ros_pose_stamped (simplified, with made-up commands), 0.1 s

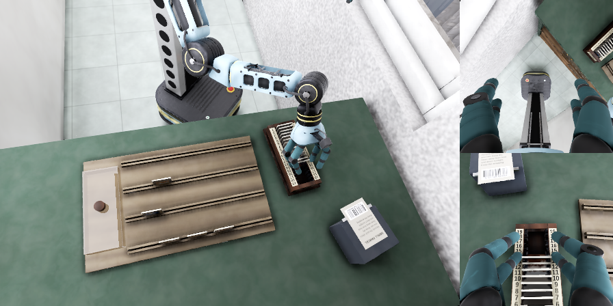R 648 -397 82, 44 -37 -82, -65 -76 0, 47, tips 19 -32 131, 19 31 131, -19 32 131, -19 -32 131. L 494 -4 335, 0 0 -100, 0 -100 0, 112, tips 19 66 131, 19 -66 131, -19 -66 131, -19 66 131. Base. Camera 556 -771 759, -14 38 -92, 84 54 10
right_pose: {position: {x: 0.6478, y: -0.3974, z: 0.0817}, orientation: {x: 0.894, y: -0.331, z: 0.284, w: 0.102}}
right_gripper: {position: 0.0470}
right_thumb: {thumb_x: 0.0186, thumb_y: -0.0324, thumb_z: 0.1306}
right_index: {index_x: 0.0186, index_y: 0.0308, index_z: 0.1307}
right_middle: {middle_x: -0.0186, middle_y: 0.0322, middle_z: 0.1309}
right_ring: {ring_x: -0.0186, ring_y: -0.0316, ring_z: 0.1310}
left_pose: {position: {x: 0.4939, y: -0.0043, z: 0.3354}, orientation: {x: -1.000, y: 0.000, z: 0.001, w: 0.001}}
left_gripper: {position: 0.1117}
left_thumb: {thumb_x: 0.0186, thumb_y: 0.0661, thumb_z: 0.1310}
left_index: {index_x: 0.0186, index_y: -0.0661, index_z: 0.1310}
left_middle: {middle_x: -0.0186, middle_y: -0.0661, middle_z: 0.1310}
left_ring: {ring_x: -0.0186, ring_y: 0.0661, ring_z: 0.1310}
base: {forward: 0.0000, left: 0.0000, turn_left: 0.000}

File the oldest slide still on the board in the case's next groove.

right_pose: {position: {x: 0.6346, y: -0.4085, z: 0.1027}, orientation: {x: 0.894, y: -0.331, z: 0.284, w: 0.102}}
right_gripper: {position: 0.0532}
right_thumb: {thumb_x: 0.0186, thumb_y: -0.0348, thumb_z: 0.1311}
right_index: {index_x: 0.0186, index_y: 0.0348, index_z: 0.1310}
right_middle: {middle_x: -0.0186, middle_y: 0.0348, middle_z: 0.1311}
right_ring: {ring_x: -0.0186, ring_y: -0.0356, ring_z: 0.1310}
left_pose: {position: {x: 0.4939, y: -0.0042, z: 0.3355}, orientation: {x: -1.000, y: 0.000, z: 0.001, w: 0.000}}
base: {forward: 0.0001, left: 0.0002, turn_left: 0.000}
